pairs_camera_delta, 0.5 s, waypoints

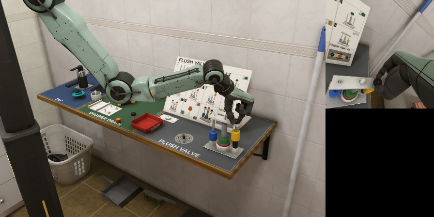R 295 40 1252, 6 88 47, 93 -22 31, 9, tips 14 36 148, 23 73 150, 8 54 75, -13 52 68. Base. Camera 802, -6 -88 -47

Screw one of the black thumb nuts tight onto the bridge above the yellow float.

position x=-1 y=+1 z=-1 rotation rx=-0.1 ry=+0.5 rz=+0.3 grip=+8 thumb thumb_x=+1 thumb_y=-7 thumb_z=+0 index index_x=-1 index_y=+7 index_z=+0 middle middle_x=+0 middle_y=-1 middle_z=+2 ring ring_x=+0 ring_y=-1 ring_z=+0
